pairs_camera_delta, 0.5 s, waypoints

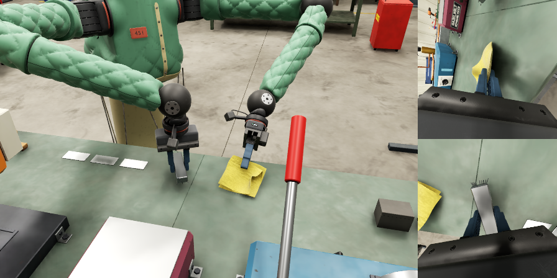R -84 78 976, 2 84 54, -98 13 -17, 30. L 104 76 993, -28 89 -35, 5 38 92, 4. Camera 636, -2 -84 -54

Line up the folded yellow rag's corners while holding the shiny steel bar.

R: position x=+0 y=-2 z=-1 rotation rx=-0.1 ry=+0.0 rz=+0.1 grip=-30 | L: position x=-12 y=+1 z=+14 rotation rx=-1.4 ry=+7.9 rz=-4.1 grip=-4
